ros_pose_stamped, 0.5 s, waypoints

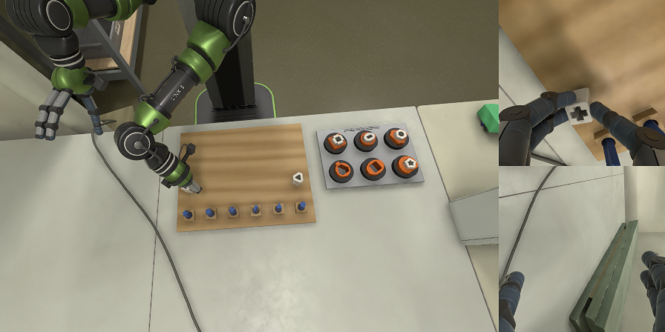R 460 -318 255, 82 -21 -53, 51 -13 85, 126, tips 0 -75 146, 12 74 147, -12 74 147. L 551 -107 56, -2 -3 -100, 59 81 -4, 17, tips 0 17 145, 12 -15 146, -12 -20 147. Base. Camera 771 99 742, -36 -3 -93, 7 100 -6
right_pose: {position: {x: 0.4600, y: -0.3177, z: 0.2547}, orientation: {x: 0.691, y: 0.535, z: 0.300, w: 0.383}}
right_gripper: {position: 0.1261}
right_thumb: {thumb_x: 0.0000, thumb_y: -0.0749, thumb_z: 0.1456}
right_index: {index_x: 0.0115, index_y: 0.0737, index_z: 0.1467}
right_middle: {middle_x: -0.0115, middle_y: 0.0737, middle_z: 0.1467}
left_pose: {position: {x: 0.5507, y: -0.1075, z: 0.0557}, orientation: {x: -0.310, y: -0.950, z: 0.018, w: 0.006}}
left_gripper: {position: 0.0167}
left_thumb: {thumb_x: 0.0000, thumb_y: 0.0165, thumb_z: 0.1448}
left_index: {index_x: 0.0115, index_y: -0.0148, index_z: 0.1455}
left_middle: {middle_x: -0.0115, middle_y: -0.0196, middle_z: 0.1471}
base: {forward: 0.0000, left: 0.0000, turn_left: 0.000}

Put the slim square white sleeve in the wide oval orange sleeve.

right_pose: {position: {x: 0.4599, y: -0.3176, z: 0.2549}, orientation: {x: 0.691, y: 0.535, z: 0.299, w: 0.384}}
right_index: {index_x: 0.0115, index_y: 0.0736, index_z: 0.1468}
right_middle: {middle_x: -0.0115, middle_y: 0.0736, middle_z: 0.1468}
left_pose: {position: {x: 0.5490, y: -0.0361, z: 0.1045}, orientation: {x: -0.245, y: -0.969, z: 0.018, w: 0.004}}
left_gripper: {position: 0.0019}
left_thumb: {thumb_x: 0.0000, thumb_y: 0.0045, thumb_z: 0.1401}
left_index: {index_x: 0.0115, index_y: -0.0096, index_z: 0.1436}
left_middle: {middle_x: -0.0115, middle_y: -0.0051, middle_z: 0.1421}
